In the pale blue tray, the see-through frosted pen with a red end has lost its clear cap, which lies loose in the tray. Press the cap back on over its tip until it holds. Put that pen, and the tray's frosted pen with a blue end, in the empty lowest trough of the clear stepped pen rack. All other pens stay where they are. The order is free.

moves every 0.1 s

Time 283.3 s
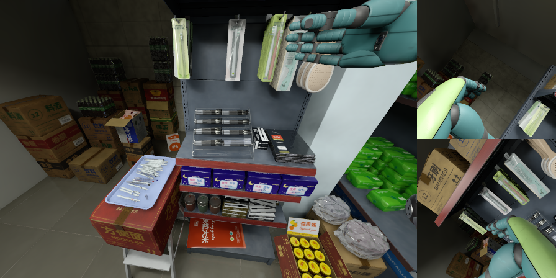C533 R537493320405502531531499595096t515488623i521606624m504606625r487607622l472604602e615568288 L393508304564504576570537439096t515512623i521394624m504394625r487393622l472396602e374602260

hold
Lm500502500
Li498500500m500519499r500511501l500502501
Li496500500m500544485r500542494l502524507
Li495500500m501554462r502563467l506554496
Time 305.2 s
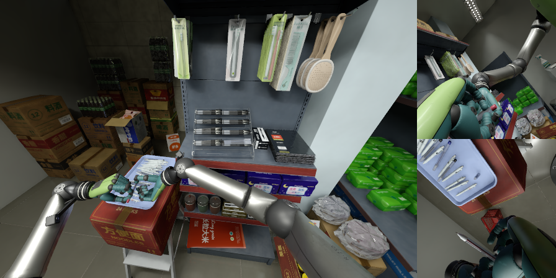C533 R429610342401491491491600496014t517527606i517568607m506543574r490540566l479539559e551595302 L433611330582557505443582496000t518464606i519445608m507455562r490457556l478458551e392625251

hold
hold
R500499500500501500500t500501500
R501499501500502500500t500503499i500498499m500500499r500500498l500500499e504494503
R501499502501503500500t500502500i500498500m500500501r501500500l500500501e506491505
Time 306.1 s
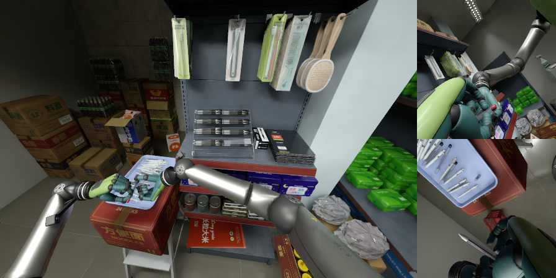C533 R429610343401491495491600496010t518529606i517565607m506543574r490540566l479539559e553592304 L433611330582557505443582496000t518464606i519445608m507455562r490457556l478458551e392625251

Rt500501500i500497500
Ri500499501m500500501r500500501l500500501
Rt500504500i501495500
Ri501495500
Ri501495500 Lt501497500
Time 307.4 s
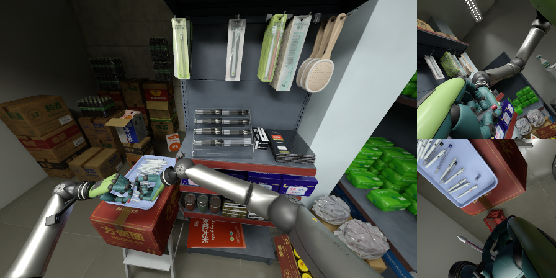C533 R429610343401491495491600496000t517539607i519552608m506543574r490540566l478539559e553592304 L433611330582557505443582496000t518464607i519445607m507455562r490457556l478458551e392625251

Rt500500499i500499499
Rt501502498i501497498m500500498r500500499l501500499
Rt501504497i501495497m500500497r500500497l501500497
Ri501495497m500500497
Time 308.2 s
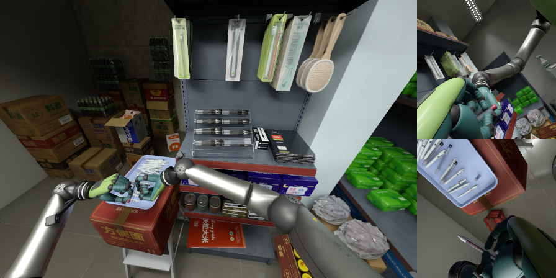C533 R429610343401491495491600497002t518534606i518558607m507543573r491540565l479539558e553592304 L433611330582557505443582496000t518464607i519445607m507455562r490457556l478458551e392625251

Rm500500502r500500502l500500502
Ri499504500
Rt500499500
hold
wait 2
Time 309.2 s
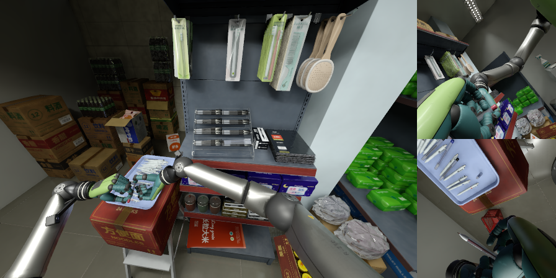C533 R428610343401491489491600497010t518529607i517565608m507543574r491540566l479539560e551591304 L433611330582557505443582496000t518464607i519445607m507455562r490457556l478458551e392625251

R497501500
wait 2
Rt500501500i500498500
Rt500502499i500498499m500500499r500500499l500500499
Rt500501500i500498500m499500500r499500500l500499500
Rt500501499l500500499
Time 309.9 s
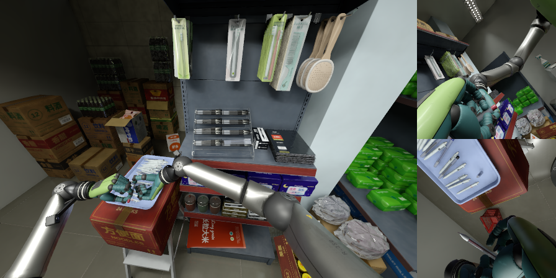C533 R427610343401491488491600497008t518531606i518563607m506543574r490540566l479539559e549590304 L433611330582557505443582496000t518464607i519445607m507455562r490457556l478458551e392625251

Rt500501500m500500501l501500500
Rt500504500i501495500
hold
Rt500503500i501495500
Rt500502500i500495500
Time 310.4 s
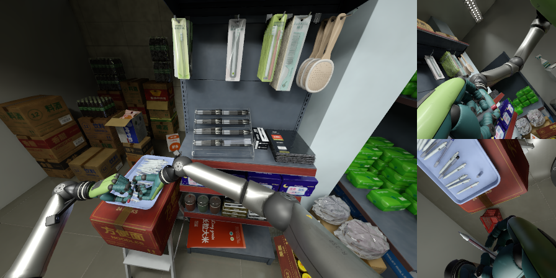C533 R427610343401491488491600497001t518535606i519558608m506543574r490540566l479539559e549590304 L433611330582557505443582496000t518464607i519445607m507455562r490457556l478458551e392625251

Rt500502500i500495500
Rt500498500i500499500
Rt500500498i500499498m500500499r500501499
Rt501503497i501497497m500500497r500500497l500500498
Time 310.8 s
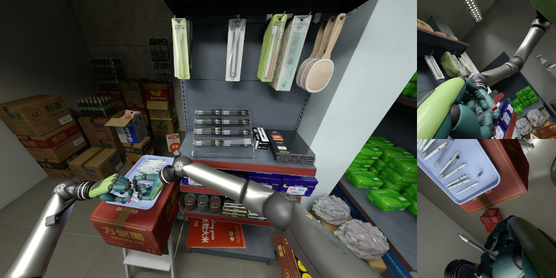C533 R427610343401491488491600497001t518534606i519556608m506543574r490540566l479539559e549590304 L433611330582557505443582496000t518464607i519445607m507455562r490457556l478458551e392625251

hold
Rt500504499i500497499m500500497r500500497l501500497
Ri500496499m500500497r500500497
Rm500500497r500500497l501501498 Lt500495497i501504498
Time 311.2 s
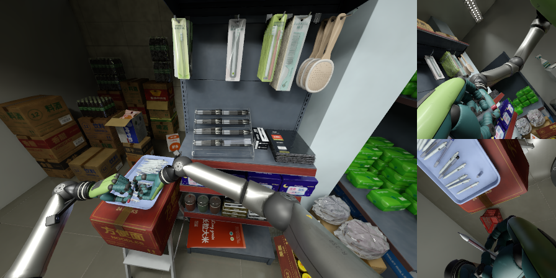C533 R427610343401491488491600497000t518535605i519555607m507543570r490540562l479539556e549590304 L433611330582557505443582496000t518464607i519445607m507455562r490457556l478458551e392625251

Rm500500497r500500497l500500498
Rt501505498i501496498m500500497l500500498
Rm500500497r500501497l500500498 Lt500496498i500503498
Lt500499499i500501499
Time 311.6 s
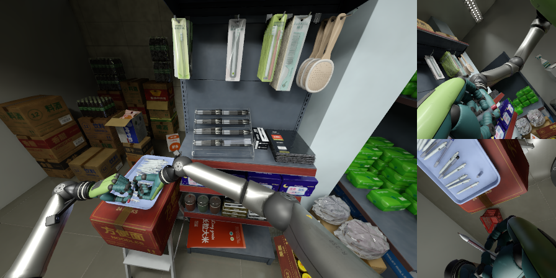C533 R427610343401491488491600497000t518536606i519555607m507543566r490540559l479540554e549590304 L433611330582557505443582496000t518464606i519445608m507455562r490457556l478458551e392625251

Rt500504499m500500497r500501498l500501498 Lt500501500i500499500
Lt500502500i500499500
Lt500502500i500498500
Rm500502499r500501499l500501499 Lt500503500i500497500
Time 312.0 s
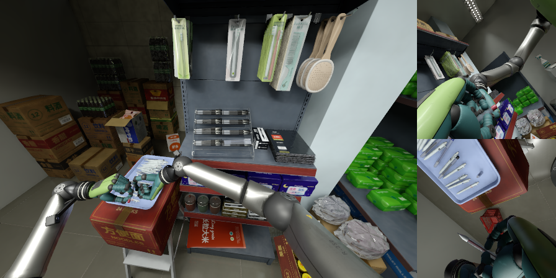C533 R427610343401491488491600497000t518536606i519555608m507543563r490541557l478541552e549590304 L433611330582557505443582496002t518466607i519443608m507455562r490457556l478458551e392625251

Lt500505500i499493500m500501502r500501501l500501501
Lt500506501i499493500m500501506r500501502l500501504
Rr500502499 Lt500502500m500501508r500502506l500501503
Lm500501507r500501504l501501505
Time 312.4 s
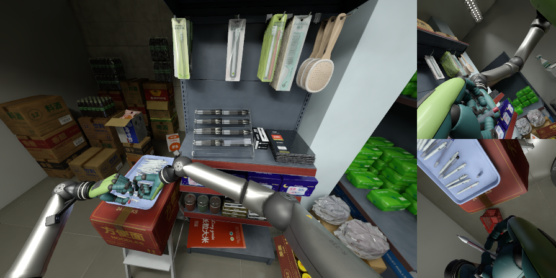C533 R427610343401491488491600497000t517536606i519555608m507545563r490542556l478541551e549590304 L433611330582557505443582496010t518472607i518436608m507456568r490458559l478460554e392625251

Lt499501499i499497500m500500505r500501507l501501504
L497498500m500500503l501501504
L493494499t500503500r500501503l500500502
L485489499t499507500i499494500m500500501r500500501l500500501
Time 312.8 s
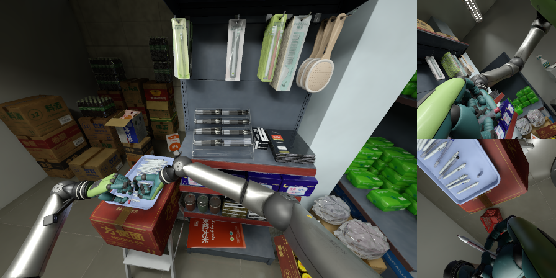C533 R427610343401491488491600497000t517536606i519555608m507545563r490543556l478541551e549590304 L432610330582557505443582496012t517472606i517433608m507457573r490460565l479461559e391624251

L479485499t500503500i500498500
L476483498t499507501i499494500
L476483498t500503500i500497500
L483488499t499507501i499492500
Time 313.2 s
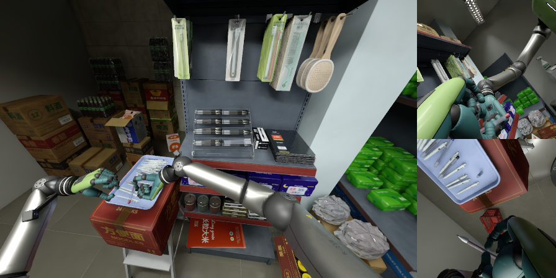C533 R427610343401491488491600497000t517536606i519555608m507545563r490543556l478541551e549590305 L423603329582557506443582496022t517479607i517428608m507457574r490460566l478461559e387620253

L490493500t498508505i498491505
Li499493505
L499499500t499504503
hold
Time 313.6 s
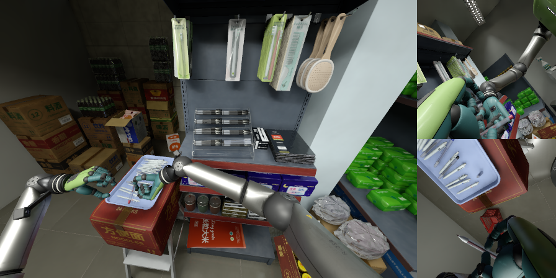C533 R427610343401491488491600497000t517536606i519555608m507545563r490543556l478541551e549590305 L419601329582557505443582496035t515488612i515418613m507457574r490460566l478461559e386619253

hold
Lt500501501i500499501m500500501
Lt501505506i501494507m499499512
Lt503513511i503485511m498487534
Lt501519510i506481509m499456547
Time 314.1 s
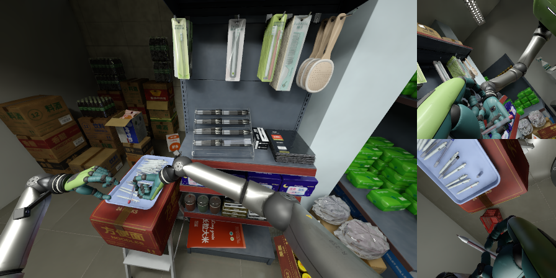C533 R427610343401491488491600497000t517536606i519555608m507545563r490543556l478541551e549590304 L419601329582557505443582496055t517498621i517405623m505451601r490460566l478461559e386619253

Lt498517504i507488504m501443535
Lt500511500i505496501m502455514
Lt499505499i503497499m501476501
Li501497499
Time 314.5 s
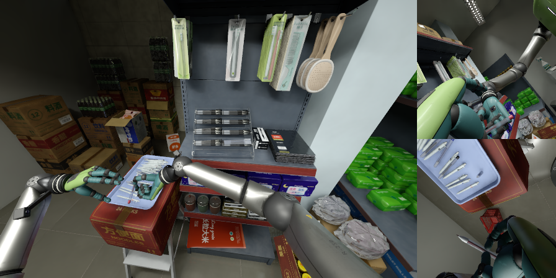C533 R427610343401491488491600497000t517536606i519555608m507545563r490543556l478541551e549590304 L419601329582557505443582496096t516512623i524396624m506395625r490460566l478461559e386619253

Lt499500500
Li500499500
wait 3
Lt500497501i500503501m500504500
R502502499504500500500 L499503503499499503500t500498501i500502501m500502500
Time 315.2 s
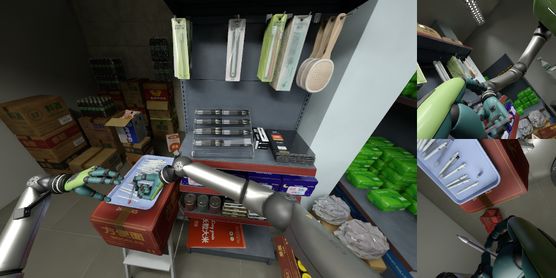C533 R427610343401491488491600497000t517536606i519555608m507545563r490543556l478541551e549590304 L419601329581558506442582496096t515511623i524395625m506396625r490460566l478461559e386619253

R503504499508500501500t501505498e509497502 L498506507498497506500t500494501i500506501m500502500
R506507500514500502500e514495503 L497509514497496510500t500496501
R508509500520500502500e518499501 L496513519496495515500t500491502i500504501m500504501
R509512499523500503500e518504499 L495515521496493517500t500497500i500501500m500502500
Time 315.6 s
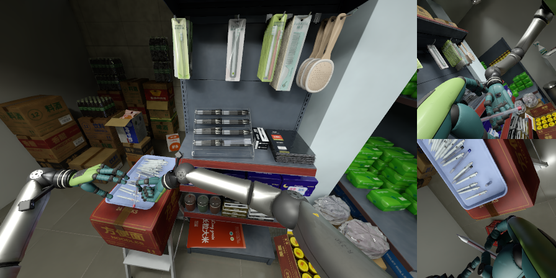C533 R430614342401492486489597522000t518536606i519555608m507545563r490543556l478541551e555589305 L417606336569572507429570488089t515503625i524401626m506398626r490460566l478461559e383615256

R509512498525500503500 L495516521496493517500t500493500i500507500m500507500
R509512499524500503500 L495515522496493517500t500492499i500510499m500511499
R509512499524500503500 L495516523496493518500t500490500i500510500m500512500
R509511498524500503500 L495516522496493517500t500491500i500504500m500512500
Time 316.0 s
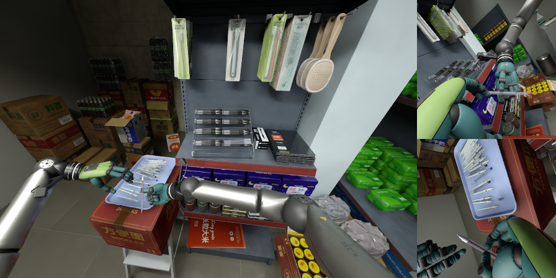C533 R434619342402493483485581556000t518536606i519555608m507545563r490543556l478541551e562592304 L414614346547588508416548475067t515494625i524412625m506410625r490460566l478461559e380609260

R509511497523500503500 L496516522496494517500i500507500m500506500
R508511498523500503500 L496515521496494517500t500492500i500510500m500508500
R508511499523500503500 L496516522496493517500t500495500i500511500m500507500
R508511498523500503500 L497516522496493517500t500492500i500510500m500511500
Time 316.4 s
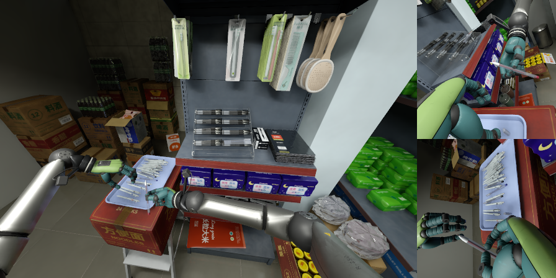C533 R438624341402495481482557580000t518536606i519555608m507545563r490543556l478541551e566603298 L411622355523597505409523465049t515485625i524423626m506421625r490460566l478461559e379604267

R509511499523501503500 L497516522496494517500t500490500m500511500
R509513499524501503500 L498518521496494516500t500490500i500506500m500505500
R508512499523500503500 L501520518497495513500t500496500i500505500m500505500
R508511498523500503500 L505524513499497508500i500502500m500501500
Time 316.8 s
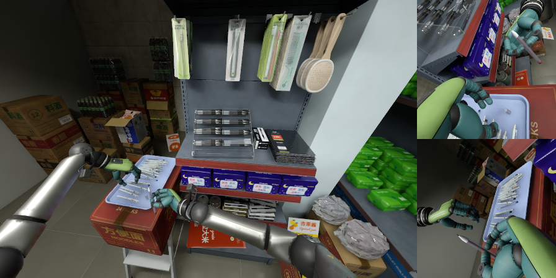C533 R442629341402499480480523595000t518536606i519555608m507545563r490543556l478541551e567615288 L410630364502600500410501457031t515476625i524431626m506430625r490460566l478461559e383601275

R507512498522500503500 L510527509500499503500t501492498i500504499m500505499r500500499
R503516498517501503500 L512530506t500497500i500502500m500502500r500500501
R497519499511500502500 L514531505t500494498i500504499m500503499r500500499
R493520500505500501500 L513530505t500502500i500499500m500500501r500500501
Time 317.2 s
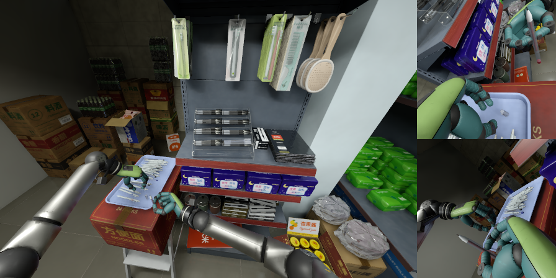C533 R442637340402500480480500598000t518536606i519555608m507545563r490543556l478541551e564622282 L415643367500600500410500456022t515471623i524434625m506433625r490460565l478461559e387606277

R491519501 L513528505i500499500
R492516500 L510522503
R495510500 L506514502
R498504500 L503506501
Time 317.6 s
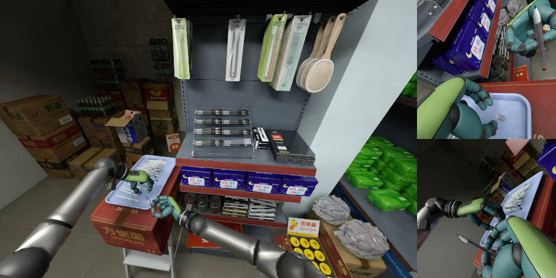C533 R439643340402500481481500598000t518536606i519555608m507545563r490543556l478541551e559623281 L419652368500600500410500456026t515473624i524433625m506432626r490460566l478461559e391609278

R499501500
hold
hold
L501505501t500501500i500499500m500501499
L501511501t500499500i500501500
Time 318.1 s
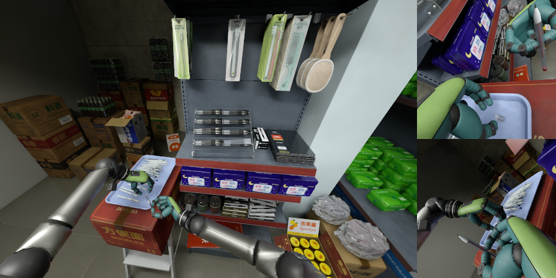C533 R439643340402500481481500598000t518536606i519555608m507545563r490543556l478541551e558623281 L419653368500600500410500456026t515474624i524432625m506433626r490460566l478461559e392610278

L501514500t500497500m500503499r500500499
L500514500t500499500m500502500r500500499
L500512500t500499500m501500500
L501511500t500495499i500502499m500502499r500500498l501500499
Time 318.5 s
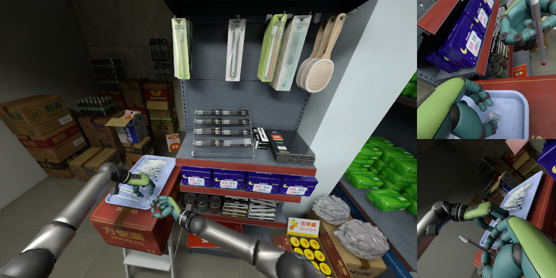C533 R439643340402500481481500598000t518536606i519555608m507545563r490543556l478541551e558623281 L420658368500600500410500456023t515472624i524434625m506435625r490460565l478461559e393611278

L500507500t500501500i500500501m500499500r500500501l501500500
L500503500t500498500i500501500m500501500r500500501
L500501500t500495499i500503500m500503500r500500498l500500498
Lt500498501i500504500m500504501r500500501l500500501
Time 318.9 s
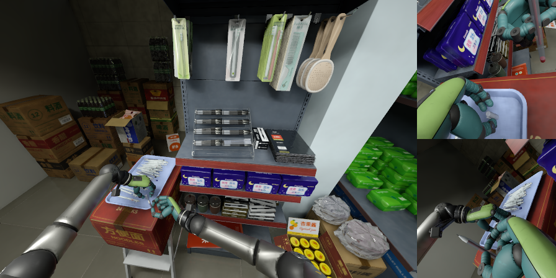C533 R439643340402500481481500598000t518536606i519555608m507545563r490543556l478541551e558623281 L420661368500600500410500456018t516469623i524435625m506436625r490460565l479461559e394612278

Lt499499501i500504500m500503501r500500501l500500501
Lt499499501i500504500m500504500
Rt502504498 Lt500496500i500505500m500505500
Lt500495500i500504500m500505500
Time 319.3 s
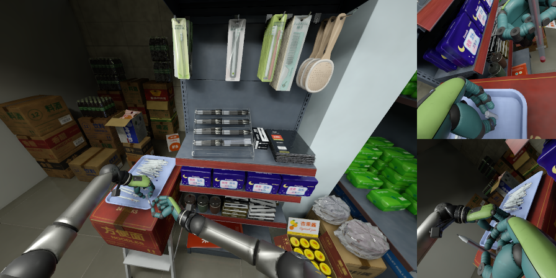C533 R439643340402500481481500598000t518536606i519555608m507545563r490543556l478541551e558623281 L420661368500600500410500456010t515466624i524441625m506441625r490460566l479461559e394612278

Lt500496500i500505500m500505500
Lt500496500i500505500m500505500
Lt500501500i500505500m500500499
Lt500498499i500501500m500502499
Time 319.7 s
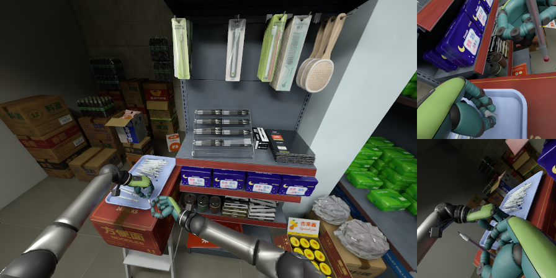C533 R439643340402500481481500598000t519536606i519555608m507545563r490543556l478541551e558623281 L420660368500600500410500456004t515465625i524446626m506445626r490460566l479461559e394612278

Lt501492497i499501499m500504498r500500499l500500499
Lt501490497i499501499r500500497l500500497
Li499502499
Lt500493498i499503499r500500497l501500497
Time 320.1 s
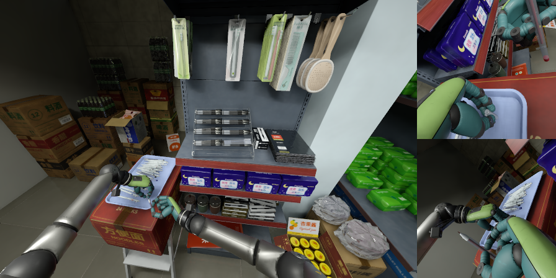C533 R439643340402500481481500598000t519536606i519555608m507545563r490543556l478541551e558623281 L420661368500600500410500456002t515463624i524445625m507445625r490460563l479461557e394612278

Lm499504498r500500497
Lr500500497l501499498
L500499500
L500495500r500499498l500499498
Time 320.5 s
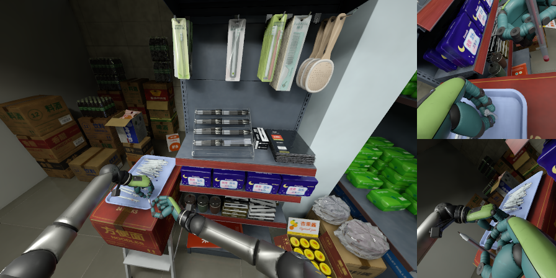C533 R439643340402500481481500598000t519536606i519555608m507545563r490543556l478541551e558623281 L420660368500600500410500456002t515462624i523446625m506445625r490460560l479460554e394612278

L500489500
L500478498
L501468496r499499498l500499499
L503459492e485488496
